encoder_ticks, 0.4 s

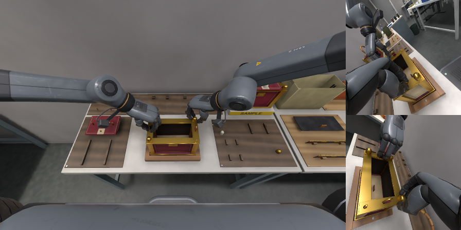R joints 118 68 -136 121 -94 10 -157, 439 -92 929, 0 0 -100, 65 76 0, 16, tips 17 30 123, 25 64 125, 6 62 125, -13 40 66. L joints 90 79 -114 120 -49 29 112, 393 87 927, 0 0 -100, 0 100 0, 0, tips 17 -37 123, 24 -52 124, 6 -53 124, -14 -43 56. Torso joints 662. Base. Head 0 55. Camera 121 0 1406, 57 0 -82, 0 -100 0
3388,2824,499,3422,977,2163,262,16,17,30,123,25,64,125,6,62,125,-13,40,66,3073,2942,750,3411,1489,2383,3326,0,17,-37,123,24,-52,124,6,-53,124,-14,-43,56,662,0,0,2048,2047,2674

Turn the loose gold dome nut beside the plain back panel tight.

3339,2852,588,3443,839,2253,431,0,18,44,119,24,55,123,6,56,122,-13,40,63,3068,2938,748,3407,1489,2379,3325,0,25,-74,103,22,-31,112,6,-35,114,-13,-43,56,661,0,0,2048,2049,2674
